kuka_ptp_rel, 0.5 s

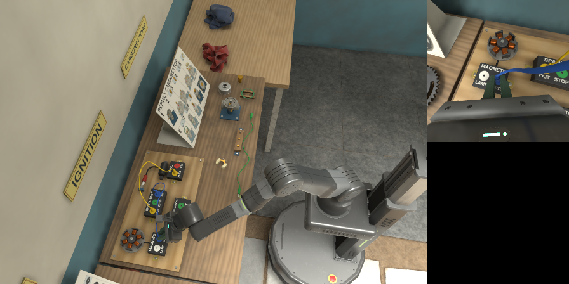R joints -31 56 59 -16 29 22, 772 303 73, 58 21 -79, 34 -94 1, 10. Torso joints 411. Base. Camera 454 674 1420, 12 -53 -84, -98 -18 -3

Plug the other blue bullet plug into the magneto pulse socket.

PTP_REL {A1 0.05, A2 0.25, A3 0.09, A4 -0.11, A5 -0.32, A6 0.10}
GRIP(0.0)
